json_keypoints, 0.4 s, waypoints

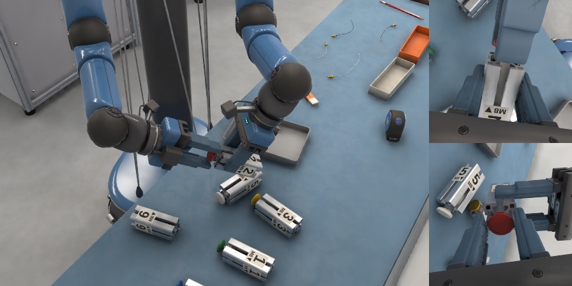R 611 47 153, 0 86 -50, -11 50 86, 35. L 610 91 135, 0 -50 -86, -100 0 0, 40. Camera 1245 -43 870, -68 11 -73, 16 99 0
{"right": {"points": [610.9, -56.4, 213.8, 613.7, 33.4, 129.7, 607.7, 61.0, 177.1]}, "left": {"points": [610.0, 151.1, 238.7, 580.0, 90.7, 135.1, 639.8, 90.9, 134.9]}}

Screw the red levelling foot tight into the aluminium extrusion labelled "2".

{"right": {"points": [610.4, -56.4, 213.6, 634.7, 40.9, 142.2, 586.2, 54.1, 164.9]}, "left": {"points": [609.8, 151.0, 239.5, 599.7, 90.8, 135.7, 619.8, 90.9, 135.6]}}
